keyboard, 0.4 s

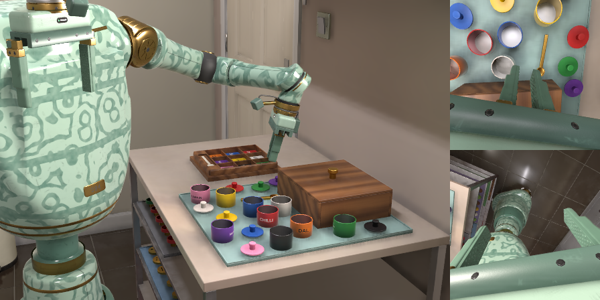R -253 191 854, 0 100 0, -57 0 -82, 110. L 123 511 1474, -25 97 -4, -7 2 100, 18. Base. Camera 670, 0 32 95, 100 1 0

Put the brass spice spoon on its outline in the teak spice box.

L> a20 f48 w42 q4
